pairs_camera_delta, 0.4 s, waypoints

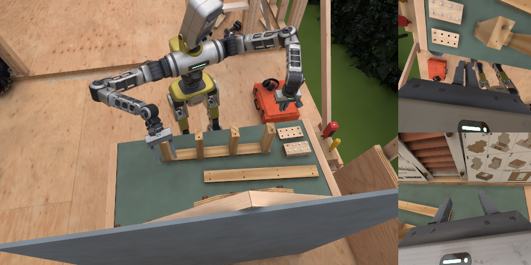R -136 110 1084, 33 93 14, -92 35 -18, 62. L 412 -120 1264, 4 52 85, -99 11 -2, 6. Base. Camera 1317, -4 -52 -85

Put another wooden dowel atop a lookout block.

R: position x=+0 y=+0 z=+0 | L: position x=-144 y=+39 z=-18 rotation rx=+0.1 ry=+0.2 rz=+1.0 grip=-6 | base forward=+0 left=+0 turn_left=+0.0
